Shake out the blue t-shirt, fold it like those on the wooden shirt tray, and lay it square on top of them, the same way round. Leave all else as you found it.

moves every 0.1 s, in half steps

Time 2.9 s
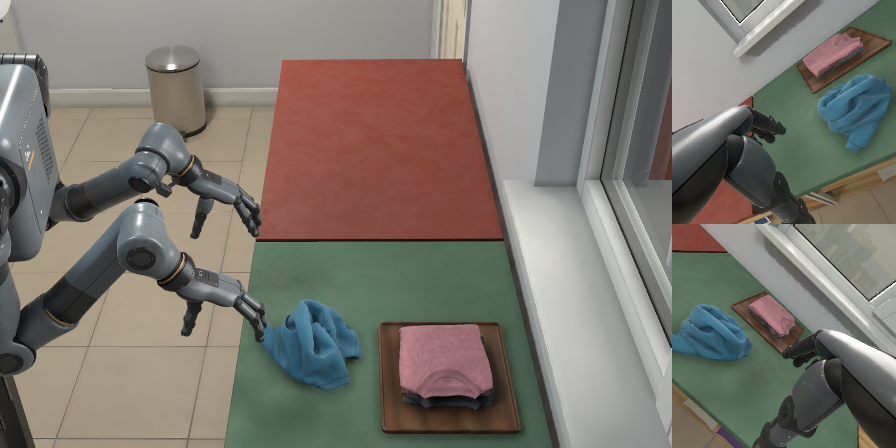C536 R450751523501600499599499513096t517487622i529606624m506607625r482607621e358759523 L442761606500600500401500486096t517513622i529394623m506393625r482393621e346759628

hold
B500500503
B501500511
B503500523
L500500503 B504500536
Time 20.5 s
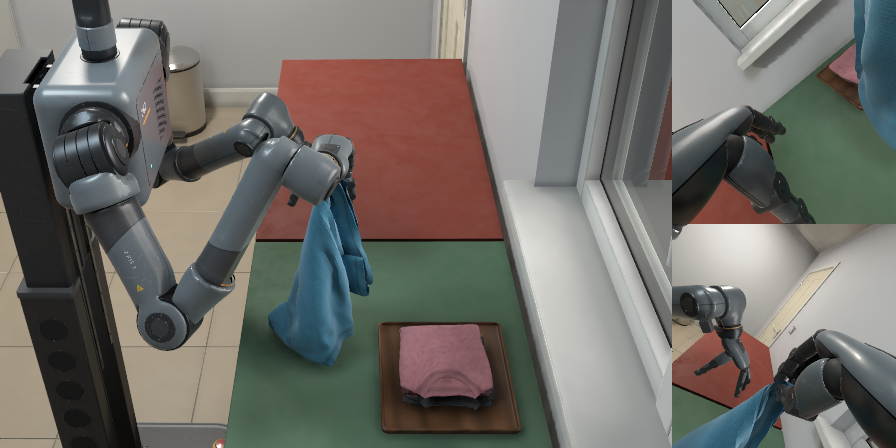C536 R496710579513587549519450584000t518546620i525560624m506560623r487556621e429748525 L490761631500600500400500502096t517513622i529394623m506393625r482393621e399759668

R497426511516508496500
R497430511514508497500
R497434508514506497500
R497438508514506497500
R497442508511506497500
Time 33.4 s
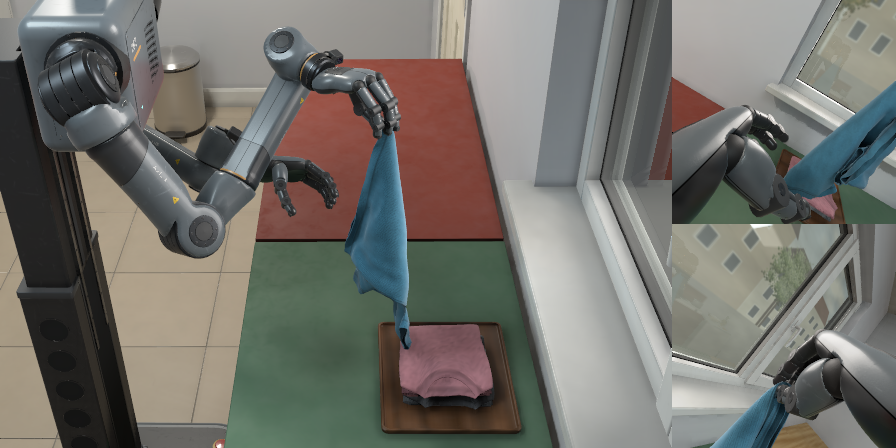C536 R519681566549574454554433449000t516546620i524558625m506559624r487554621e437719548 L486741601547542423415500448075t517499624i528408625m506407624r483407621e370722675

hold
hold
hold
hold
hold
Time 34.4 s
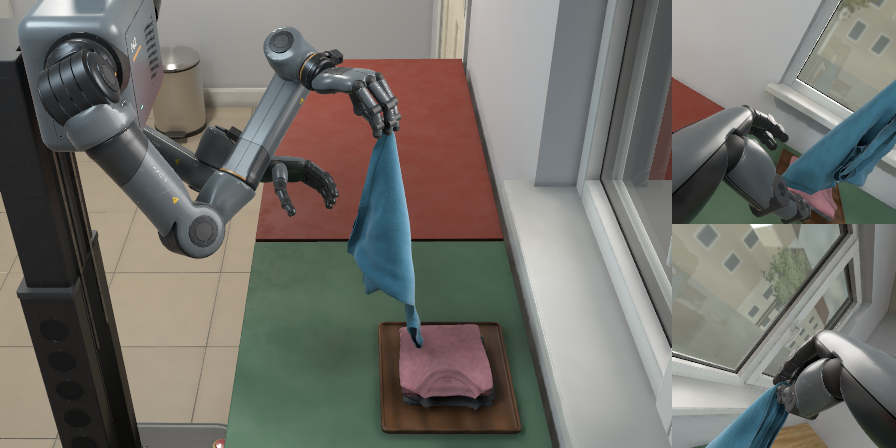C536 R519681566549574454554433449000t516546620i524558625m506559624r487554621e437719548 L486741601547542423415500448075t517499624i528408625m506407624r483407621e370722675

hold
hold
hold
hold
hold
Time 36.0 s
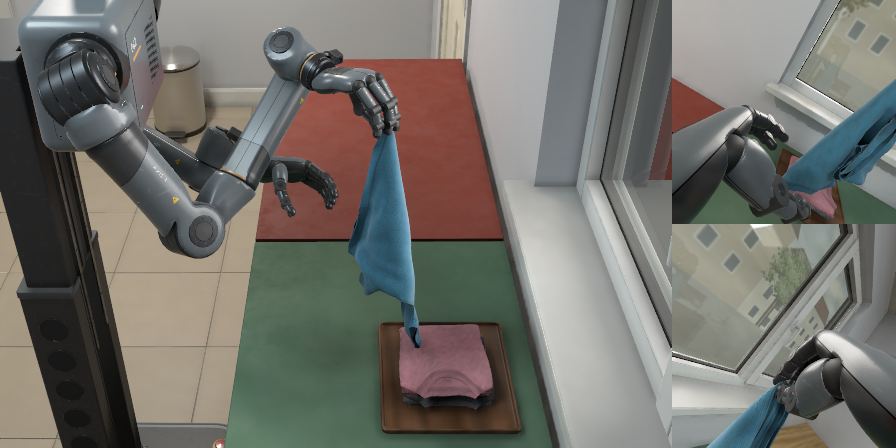C536 R519681566549574454554433449000t516546620i524558625m506559624r487554621e437719548 L486743600546542422414500449075t517499624i528408625m506407624r483408621e370722676

L500532489500516506500t500499500i500502500r500503500
L499536484500518506500t500496500i500505500m500505500r500505500
L496538479498520507500t500496500m500505500
L495536474498524507500i500505500m500505500r500504500
L495534469496526504500t500496500m500504500r500503500
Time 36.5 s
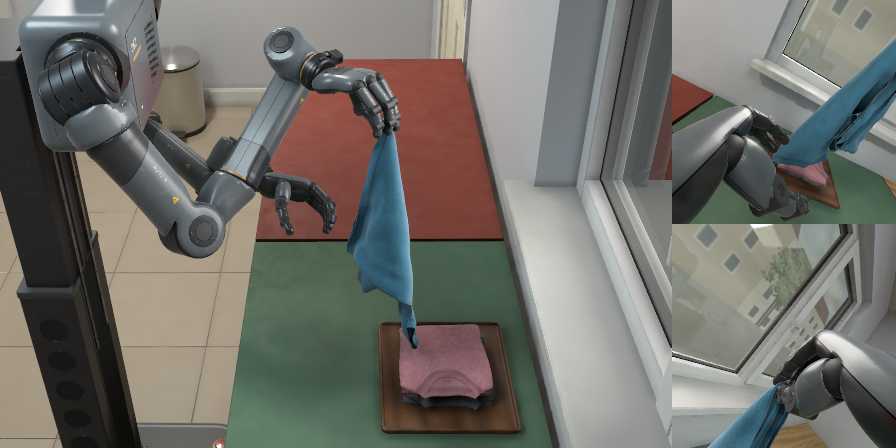C536 R519681566549574454554433449000t516546620i524558625m506559624r487554621e437719548 L485752595529543415406494465064t517494624i527413625m506413624r484413621e380724684

L494534464494526500500t500496500i500504500m500504500r500504500
L491530456492526494500i500503500
L491524450488526490500t500496500i500505500m500504500r500504500
L494514439482522484500t500496500
L496504435481514480500t500496500i500502500
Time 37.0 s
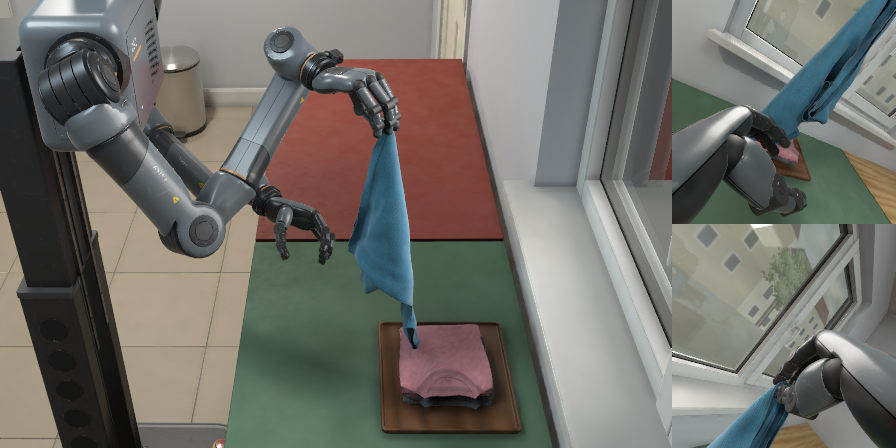C536 R519681566549574454554433449000t516546620i524558625m506559624r487554621e437719548 L483759582510533406401499489054t517489624i527419625m506419624r484419621e385727676

L498502458488506487500t500496500i500503500m500502500e485504429
L499500484t500499500i500501500m500501500e503502489
Lt500497500i500502500m500501500e510502516
Lt500501500i500499500
L500502503e504500513
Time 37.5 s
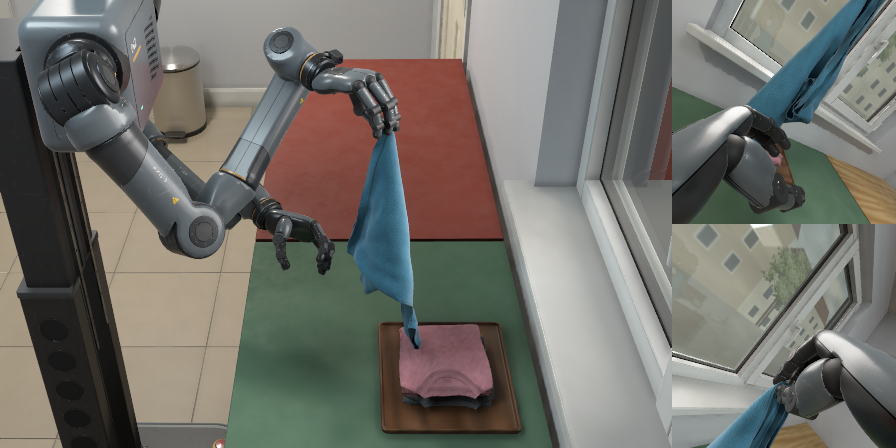C536 R519681566549574454554433449000t516546620i524558625m506559624r487554621e437719548 L482759577509527404400504491048t517486624i526421625m506420624r484419621e384727669

Lt500501500e504500513
hold
hold
hold
hold
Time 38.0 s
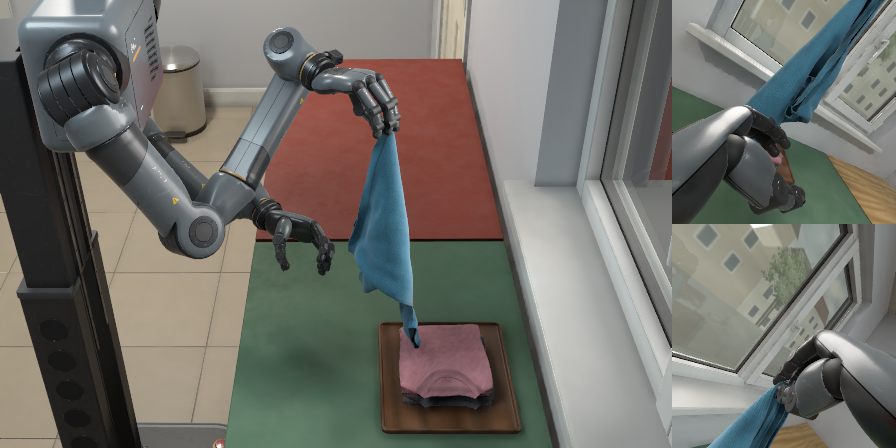C536 R519681566549574454554433449000t516546620i524558625m506559624r487554621e438719548 L482759576510527404400504491050t517487624i527420625m506420624r484419621e384727671

hold
Le490498496
Le486498491
L499500499e479496484
Le472494474
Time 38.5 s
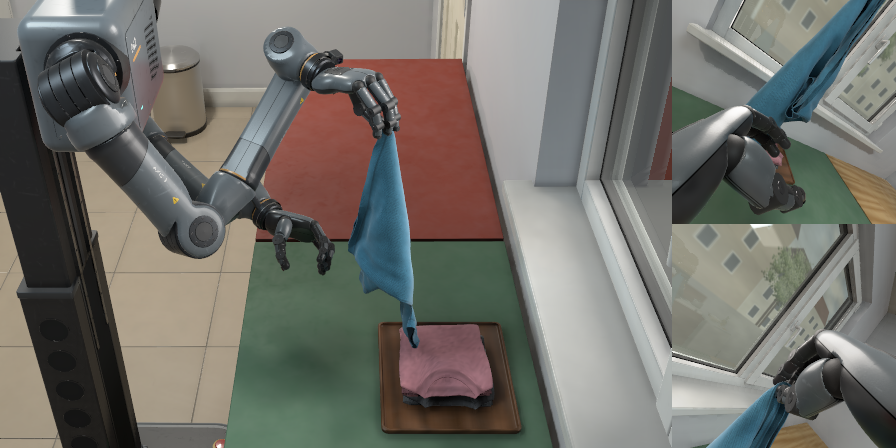C536 R519681566549574454554433449000t516546620i524558625m506559624r487554621e438719548 L482759577510527404400504491050t517487624i527420625m506420624r484419621e384727671

Le464492460
L500498500e453490442
Le441486418
Le447488427
L503492492494498494500t500498500i500501500r500503500e436482395
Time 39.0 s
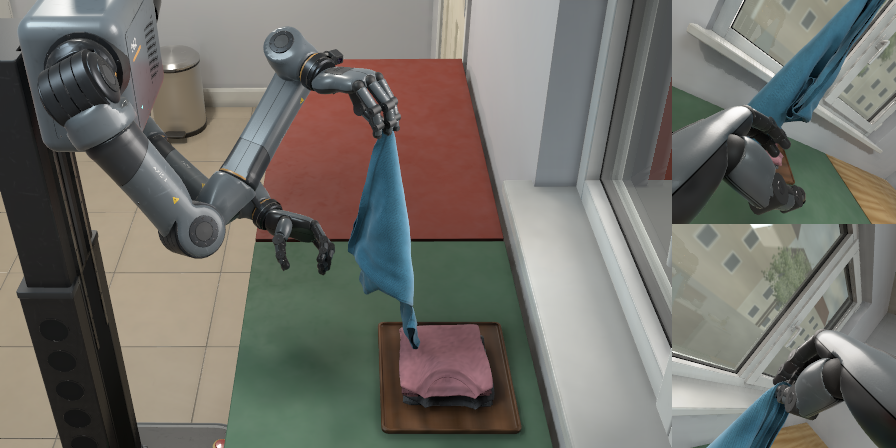C536 R519681566549574454554433449000t516546620i524558625m506559624r487554621e437719548 L482759577510527404400504491050t517487624i527420625m506420624r484419621e384727671

L510482482486492486500t500494500i500503500m500502500e466494438
L506486469482490487500t500498500i500501500m500501500r500502500e510502502
L529466487481478485500t500495499i500504500m500502500e554508559
L536448488478474485500t500501500i500499500e582510582
L530430477472468482500i500499500e589510573
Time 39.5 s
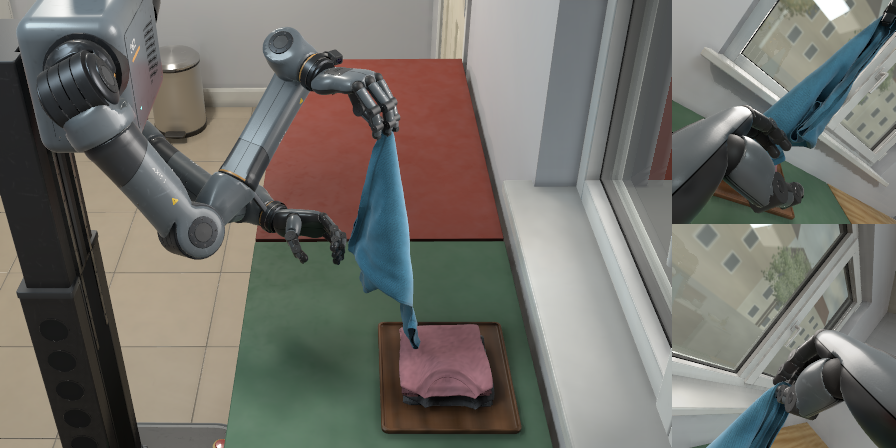C536 R519681566549574454554433449000t516546620i524558625m506559624r487554621e437719548 L490755579525514404404514477042t517482623i526423625m506422624r485422621e385728667

L530420477471462484500i500499500
L531430489473456489500
L527450499476458495500t500501500m500499500
L514464495479470495500
L505466487478478494500
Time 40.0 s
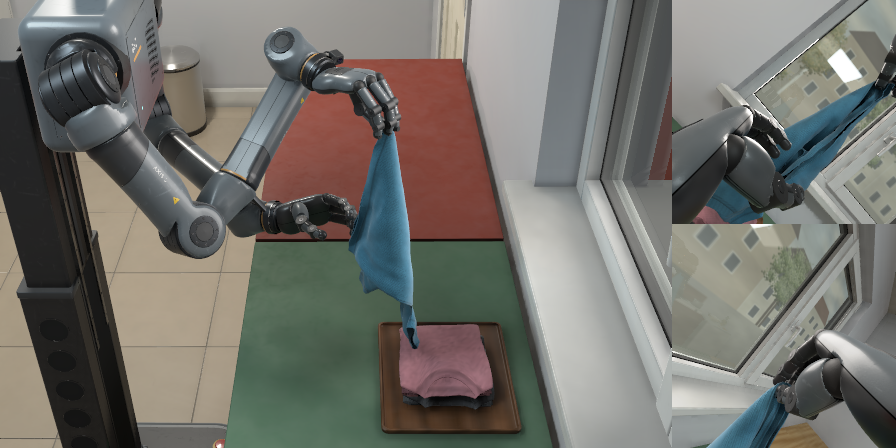C536 R519682566549574454554433449000t516546620i524558625m506559624r487554621e438719548 L498739578553489416417516446045t517484624i526422625m506422624r485422621e396729669

L502468484477478497500
L499474484479480498500
L495482486482482498500
L493486490483482500500
L493490493486482500500e505496470
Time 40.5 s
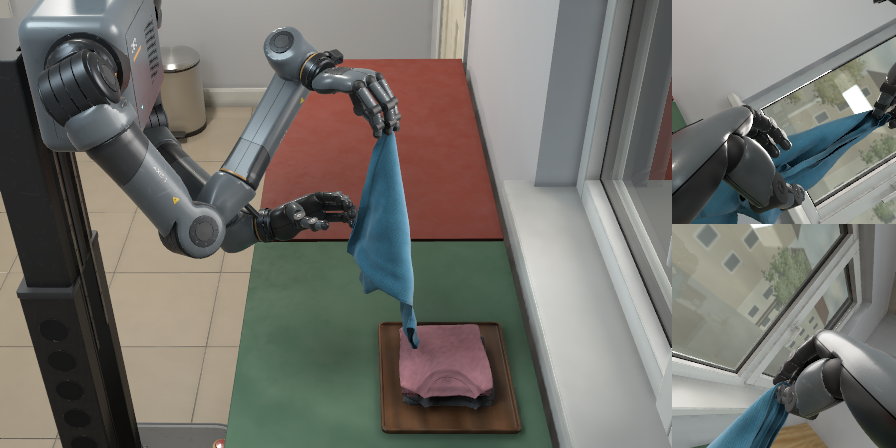C536 R519681566549574454554433449000t516546620i524558625m506559624r487554621e438719548 L498732575567474430429506430046t517484624i526422625m506422624r485422621e396729657

L490494496489484500500e513498482
L490498498490488501500e513500488
L494500500493492501500e506500492
L497500500497496500500
hold
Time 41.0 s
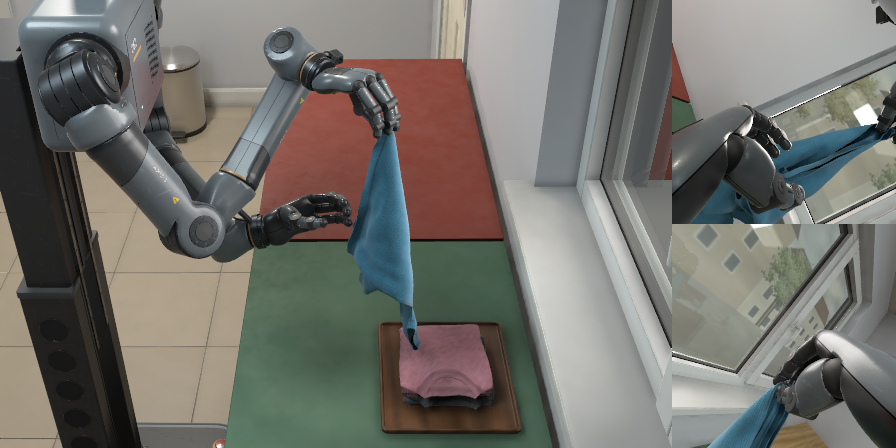C536 R519681566549574454554433449000t516546620i524558625m506559624r487554621e438719548 L496731575574469440437500423046t517484624i526422625m506422624r485422621e398729654

hold
hold
hold
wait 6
L500494497500498497500m500501500e511500500
L502490493502496493500t500499500m500500501r500501500e524500499
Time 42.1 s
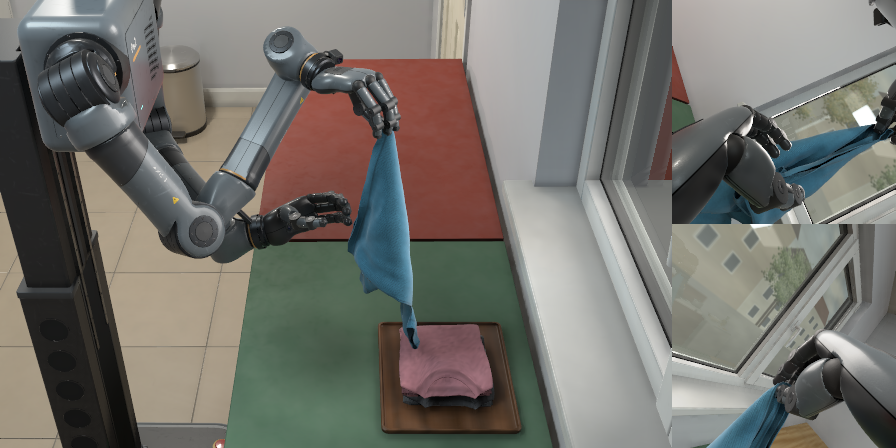C536 R519681566549574454554433449000t516546620i524558625m506559624r487554621e438719548 L496730574574468441437501422046t517484624i526422625m506422624r485422621e399729654

L504490490502494490500m500501500e533498494
L505488487502494487500e536498488
L507486485500492486500i500501500m500502500r500501500e539496482
L507486485500492486500m500501500e543494481
L504490490502496490500e550494500
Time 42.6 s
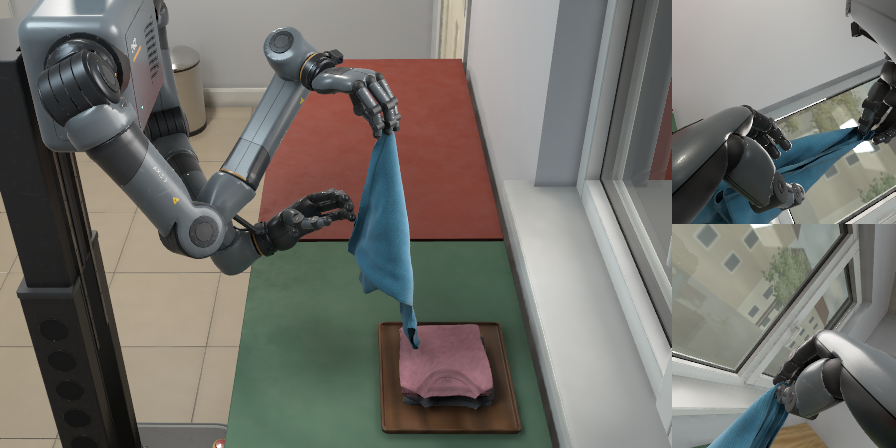C536 R519681566549574454554433449000t516546620i524558625m506559624r487554621e438719548 L498727571573460445443509418044t517484624i526423625m506423625r485423621e409728650

L502496496e559494518
L500500500500500500500e565492524
Le567486521
Le569482517
L500500500e569478514
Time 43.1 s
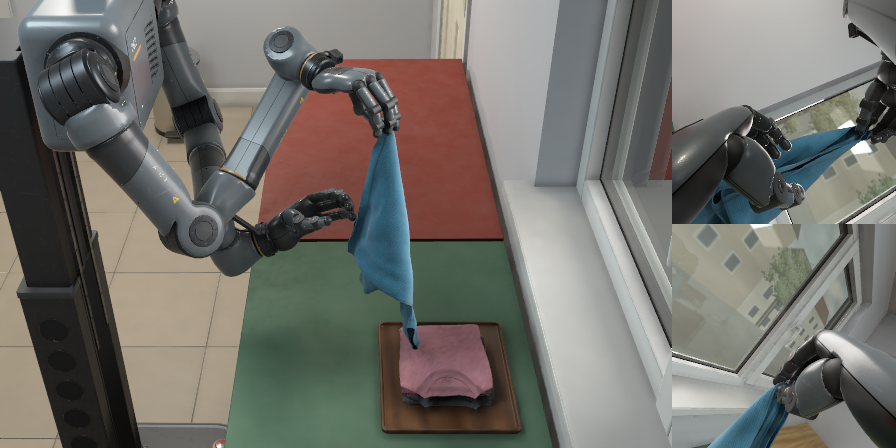C536 R519681566549574454554433449000t516546620i524558625m506559624r487554621e437719548 L498726571573459445443509418044t517484624i526423625m506423625r485423621e426725655

L504498496500498497500t500499500i500501500m500501500r500501500e555480500
L510494490502496493500e532484478
L516490485502496490500t500497500i500502500
L524490485t500499500i500501500e518486475
L530492488t500499500m500501500r500501500e526484481
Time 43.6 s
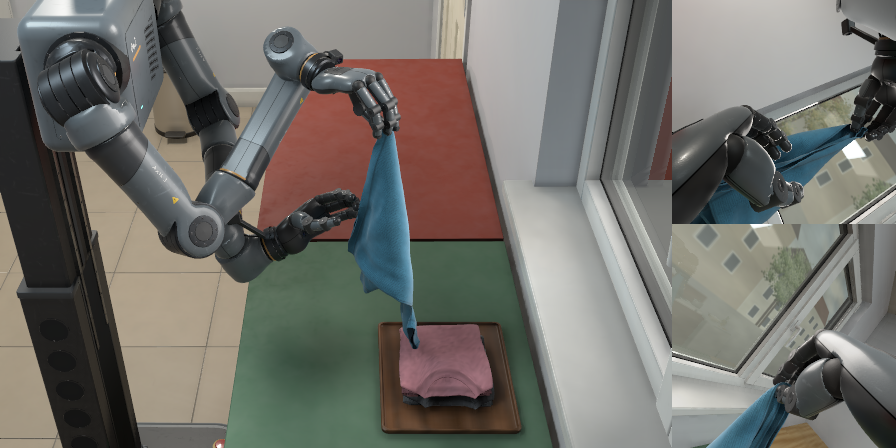C536 R519681566549574454554433449000t516546620i524558625m506559624r487554621e437719548 L502724568572456447446513417041t517482624i526425625m506424625r485424621e435720651

L530494491e526484486
L523496495e519490491
Le509496497
hold
hold
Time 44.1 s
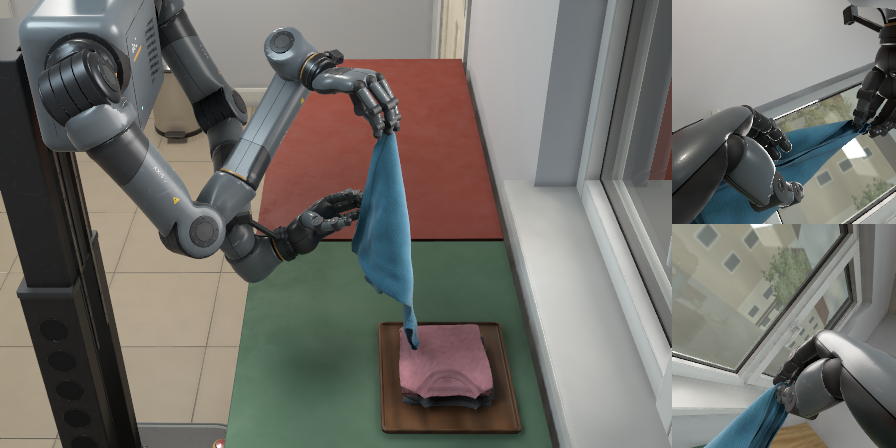C536 R519681566549574454554433449000t516546620i524558625m506559624r487554621e438719548 L506724567572456446446513417040t517482624i526425625m506425625r485425621e439718649

hold
hold
hold
hold
hold
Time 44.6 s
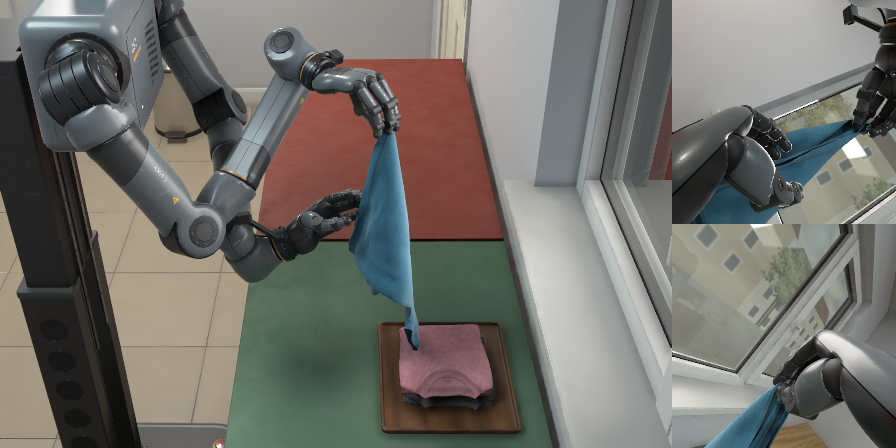C536 R519681566549574454554433449000t516546620i524558625m506559624r487554621e438719548 L506724567572456446446513417040t517482624i526425625m506425625r485425621e439718649

hold
hold
hold
hold
hold
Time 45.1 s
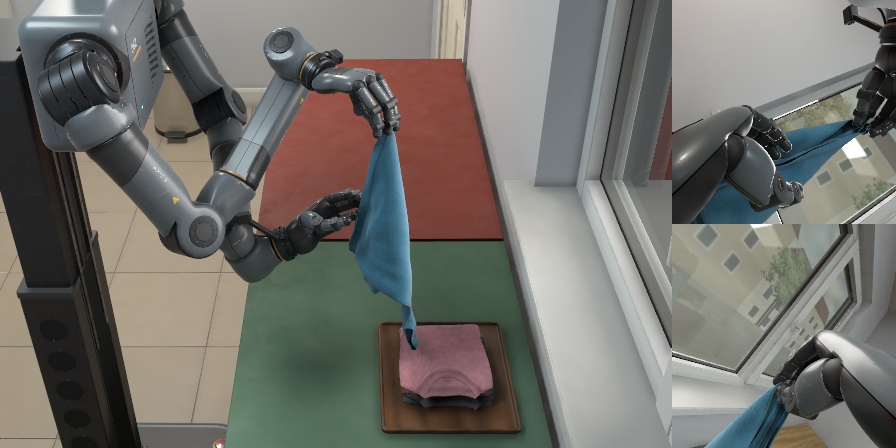C536 R519681566549574454554433449000t516546620i524558625m506559624r487554621e438719548 L506724567572456446446513417040t517482624i526425625m506425625r485425621e439718649

hold
hold
hold
hold
hold
hold
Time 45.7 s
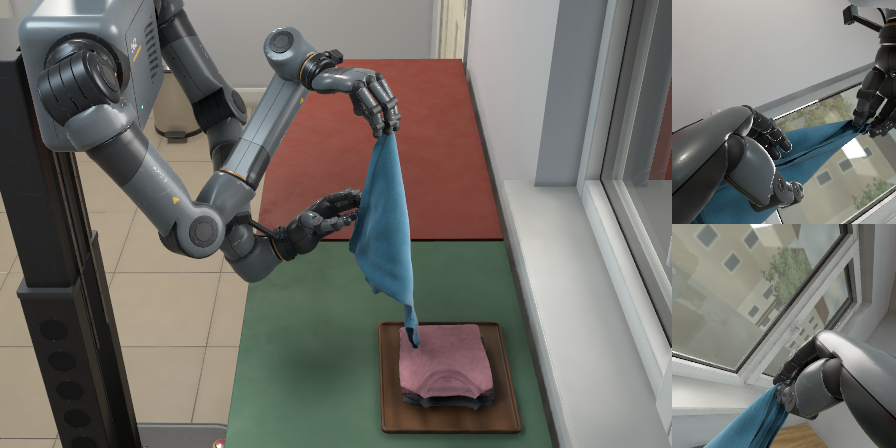C536 R519681566549574454554433449000t516546620i524558625m506559624r487554621e438719548 L506724567572456446446513417040t517482624i526425625m506425625r485425621e439718649

hold
hold
hold
hold
hold
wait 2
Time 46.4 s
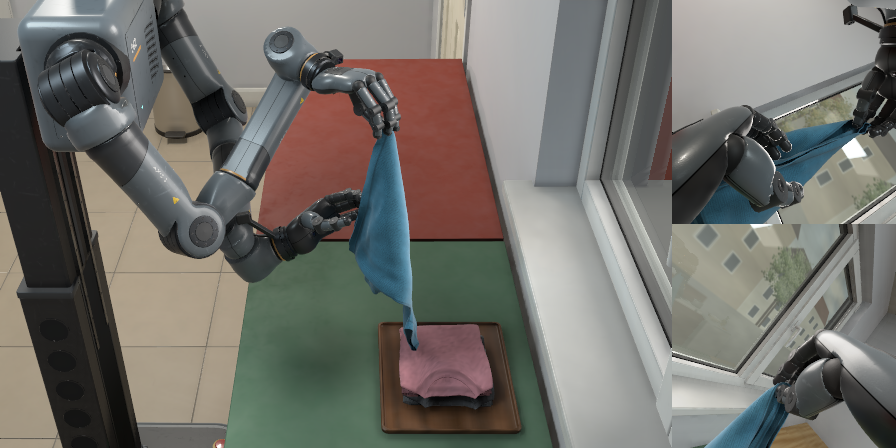C536 R519681566549574454554433449000t516546620i524558625m506559624r487554621e438719548 L506724567572456446446513417040t517482624i526425625m506425625r485425621e439718649

L503500497499502501500t500499500i500501500r500503500
L509500495500504503500t500494499i500503499m500502499r501506500e516490499
L513500490500508503500t500498500i500503500m500502500r500502500e524486499
L514502489498510504500t500496500r500504500e521486499
L514502489497510503500t501489498i500506499m500503499r500503500e514492500
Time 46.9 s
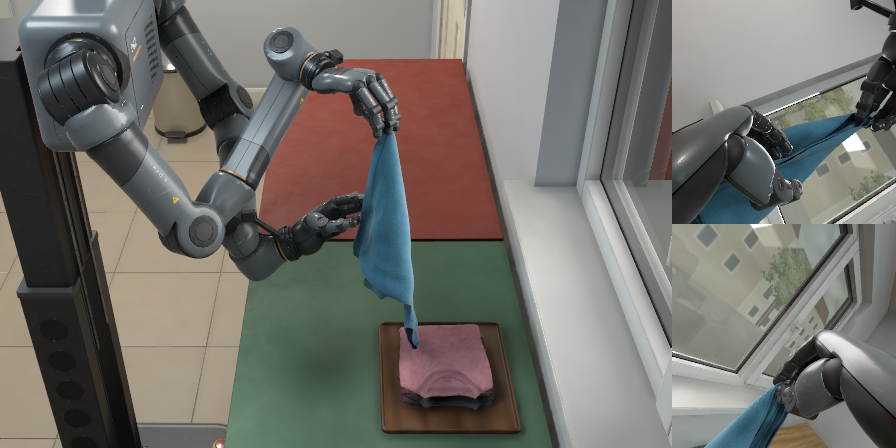C536 R519681566549574454554433449000t516546620i524558625m506559624r487554621e437719548 L509724564570457443441510420034t517478624i526428625m506427625r485430621e443716649

L514504489498512504500t500496500i500504500m500504500r500504500e511494503
L510504490500514506500t499497500i500504500m500505500
L504504493500512506500t499501501i500503501r500502500
L500508494500510508500i500500501m500499500r500503500
L500512497501510510500t501494499i500503500m500501500r500504500
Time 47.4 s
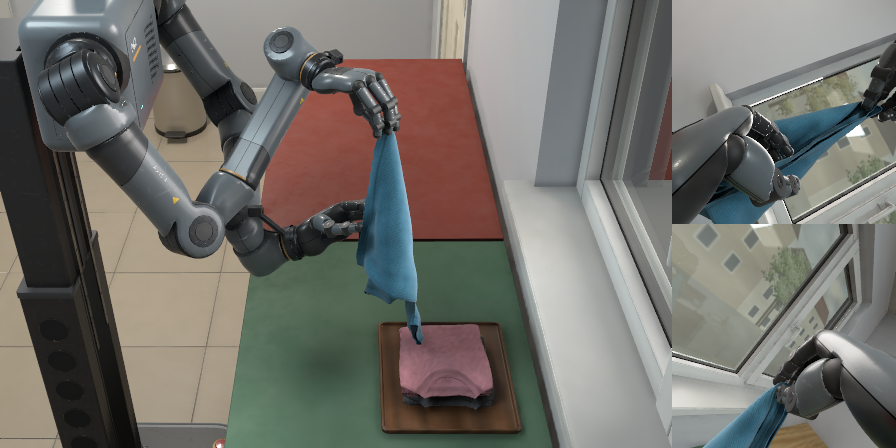C536 R519681566549574454554433449000t516546620i524558625m506559624r487554621e437719548 L510726562566461436432506427024t517473624i525433625m506431624r486434621e445715651

L500516497503510511500t500499500i500502500r500502500
L497518497503508511500t500496499i500505499m500503500r500504500
L496518498501508510500t500502501i500501500r500499500
L496518498501508507500t500499500i500502500m500499500r500502500
L496516498503506506500t500502500i500499500m500502500r500498500
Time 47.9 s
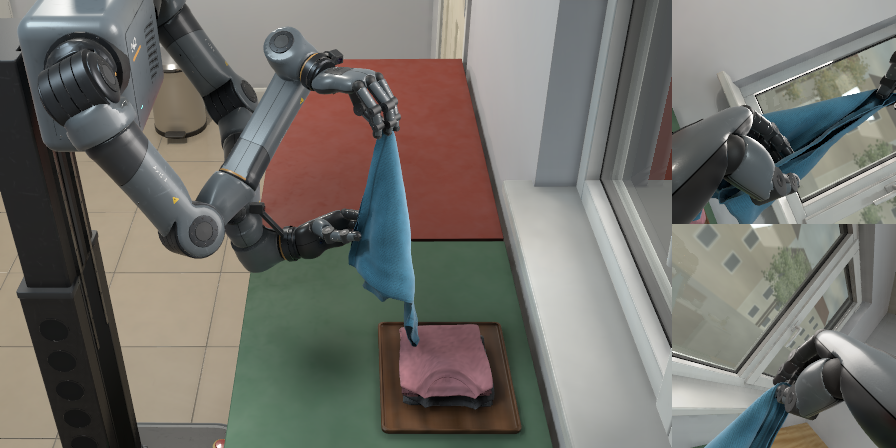C536 R519681566549574454554433449000t516546620i524558625m506559624r487554621e437719548 L510731561564467430426501433019t517471623i525436625m506433624r486437621e445716655

L497512500503504506500t500501500
L497506500m500502500r500498500
hold
hold
L500500500
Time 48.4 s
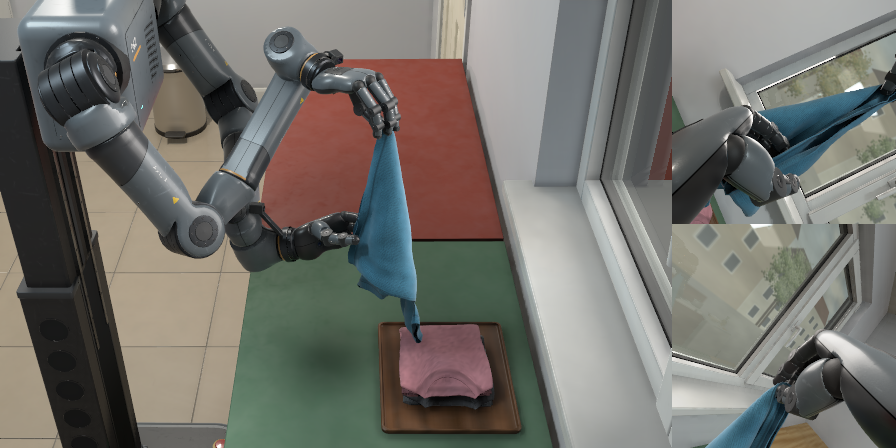C536 R519681566549574454554433449000t516546620i524558625m506559624r487554621e437719548 L509732561563469429425500433020t517472623i525435625m506435624r486435621e444716656

hold
hold
hold
hold
hold
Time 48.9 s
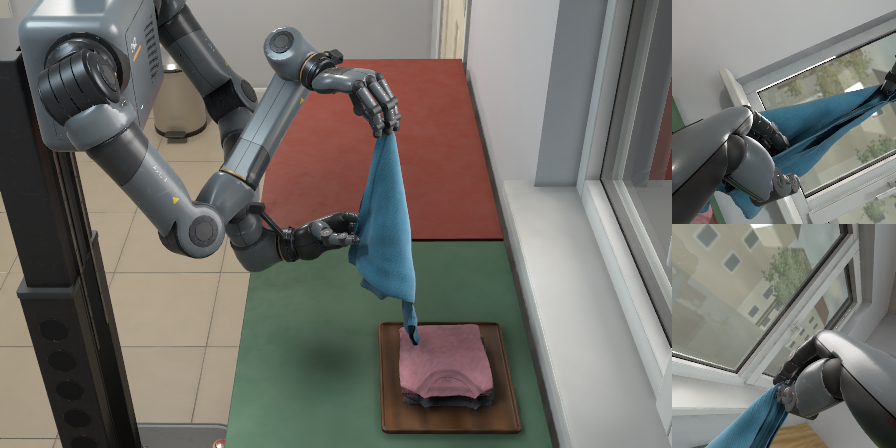C536 R519681566549574454554433449000t516546620i524558625m506559624r487554621e437719548 L509732561563469429425500433020t517472623i525435625m506435624r486435621e444716656

hold
hold
hold
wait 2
L497506500501502501500
L497512500503504503500t500499500r500501500
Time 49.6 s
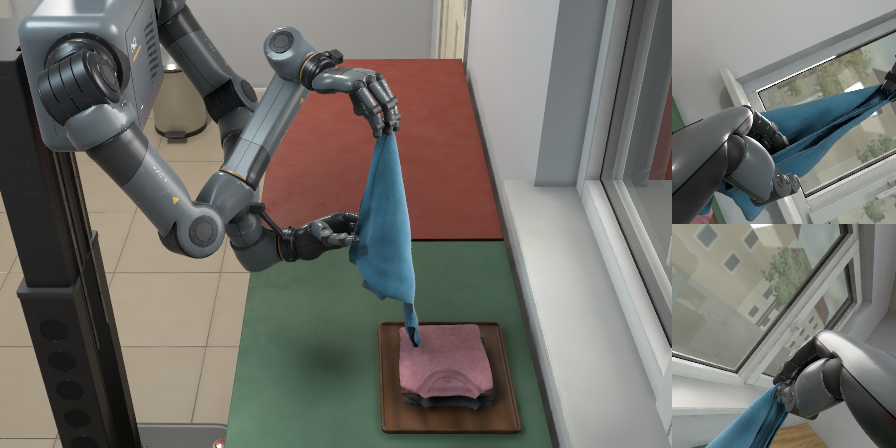C536 R519681566549574454554433449000t516546620i524558625m506559624r487554621e437719548 L509733561563470429425500434020t517472623i525435625m506435624r486435621e444716656

L497520500503504503500r500501500
L494524500504504504500
L493528498506506503500m500501500e503500503
L493528498506506503500e504498504
L496526498506506506500r500499500
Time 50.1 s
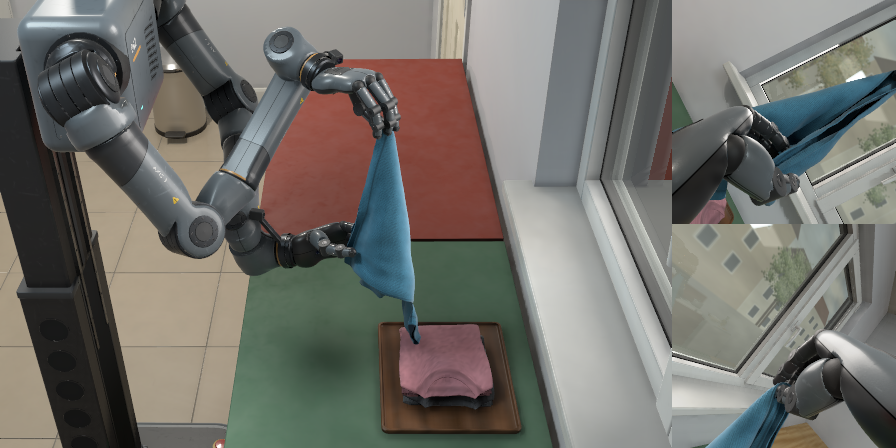C536 R519681566549574454554433449000t516546620i524558625m506559624r487554621e438719548 L508739560560474425422500437019t517471623i525435625m506436624r486436621e444716657

L496526498506506506500m500499500r500501500
L496522501504504504500i500501500m500500501r500499500
L496516501503502503500r500501500
L497508500m500501500r500499500
hold
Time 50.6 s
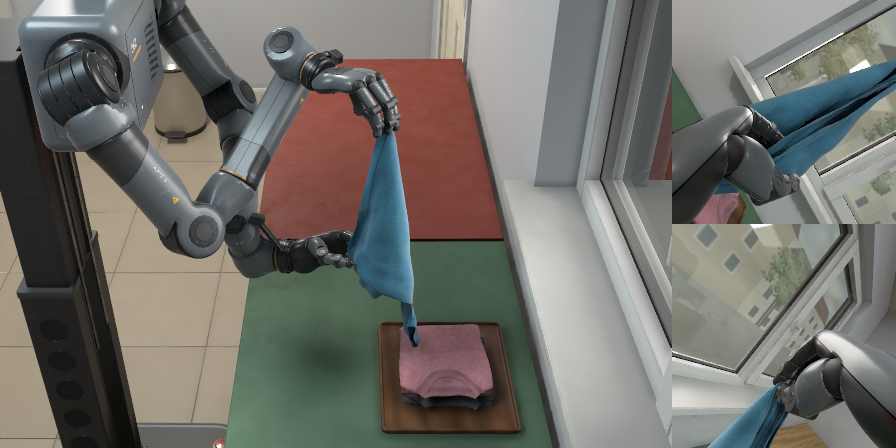C536 R519681566549574454554433449000t516546620i524558625m506559624r487554621e438719548 L507744560559479422420500440018t517471623i525436625m506436625r486436621e444717658

hold
hold
Lr500501500
hold
L500500500
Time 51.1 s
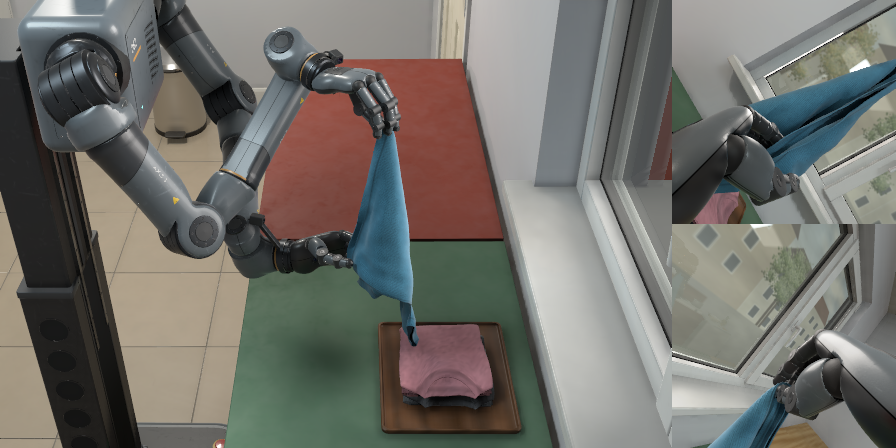C536 R519681566549574454554433449000t516546620i524558625m506559624r487554621e438719548 L507744560559479422420500440018t517471623i525436625m506436625r486436621e444717658

hold
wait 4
L503498497t500497500i500502500m500502500r500502500
L504498496t500496499m500501499r501506500
L504498496t500498500m500502500r500502500
Lt500497500i500501500r500504500
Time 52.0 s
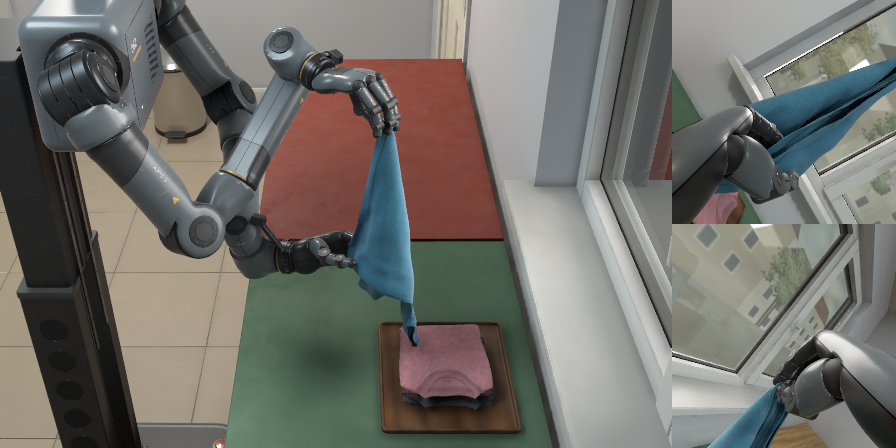C536 R519681566549574454554433449000t516546620i524558625m506559624r487554621e438719548 L508744559559479422420500440014t517468623i525438625m506438624r486440621e444717657

L499500499t501489497i500506498m500503499r500503500
Lt500498500i500502500m500502500r500501500
Lt500497499i500503500r500503500
Lt500494498i500504499m500502499
Lt501490497i499507498m500504499r500503500
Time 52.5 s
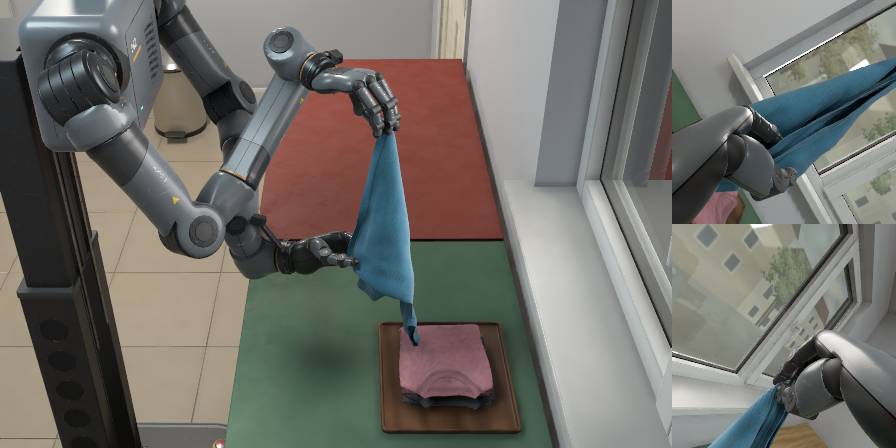C536 R519681566549574454554433449000t516546620i524558625m506559624r487554621e438719548 L507744559559479422420500440004t517462622i524442624m506440624r487443621e444717657

Lt501490497r500502500
Lt501489496i499507498m500504499
Lt502486494i499509496m500504498r500502500
Lt503482492i499512495m500505498
Lt503482492i499513495m500505498
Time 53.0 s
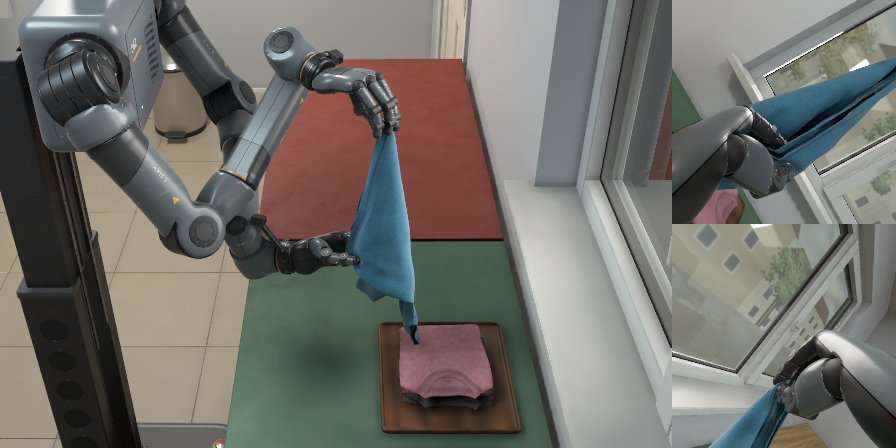C536 R519681566549574454554433449000t516546620i524558625m506559624r487554621e438719548 L507744559559479422420500440000t517457621i524443624m506444623r487446621e444717657

hold
Lt503482492m500505498r500501500
hold
Li499514494r500501500
Lt503481491m500506498r500501500
hold
hold
hold
Li499515494
hold
hold
Lr500501500
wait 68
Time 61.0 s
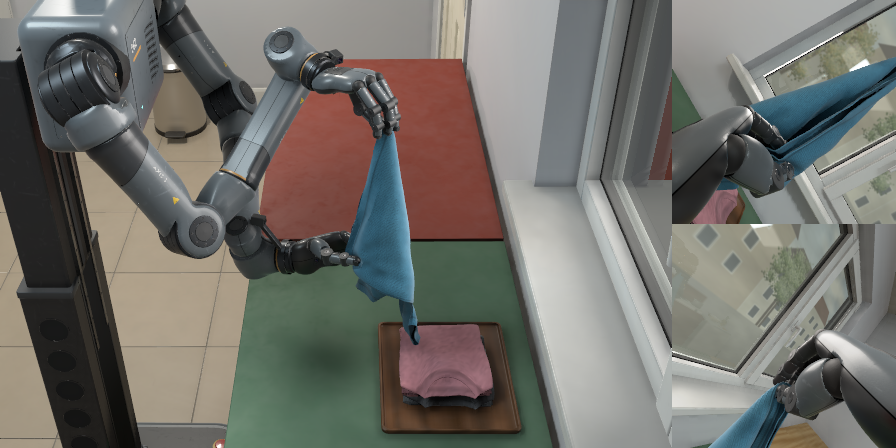C536 R519681566549574454554433449000t516546620i524558625m506559624r487554621e438719548 L507744559559479422420500440000t517457621i524443624m506445623r487449621e444717657

Le484508504
Le459524506
L499498499e441532501
Le434532497
L499498501e431528491
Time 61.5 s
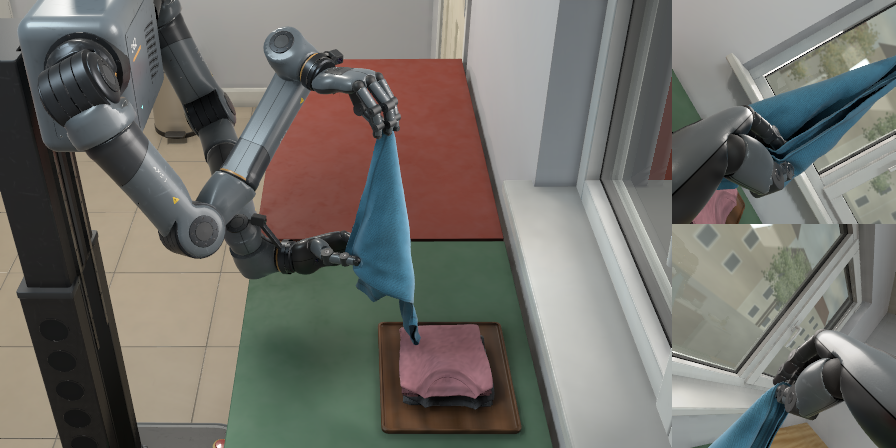C536 R519681566549574454554433449000t516546620i524558625m506559624r487554621e438719548 L507744559559479422420500440000t517457621i524443624m506445623r487449621e433723657

Le430524484
Le433518479
L500500506501502499500e442512483
R503500503 L498498516506504500500e462510509
R504500507 L497496528510506499500
